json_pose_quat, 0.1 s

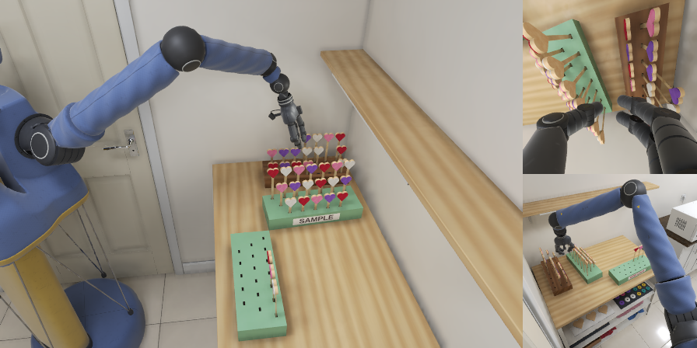R 706 -851 278, 9 -33 -94, 96 29 -1, 22, tips 0 -23 177, 15 21 178, -15 22 178. Base. Camera -531 -1324 1119, 70 37 -61, 47 -88 0
{"arm": {"position": [0.706, -0.851, 0.278], "rotation": [0.140, 0.584, 0.792, -0.108], "gripper": 0.022, "thumb": [0.000, -0.023, 0.177], "index": [0.015, 0.021, 0.178], "middle": [-0.015, 0.022, 0.178]}, "base": [0.000, 0.000, 0.000]}

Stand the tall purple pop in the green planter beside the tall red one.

{"arm": {"position": [0.758, -0.840, 0.273], "rotation": [0.144, 0.542, 0.822, -0.100], "index": [0.015, 0.022, 0.178]}}
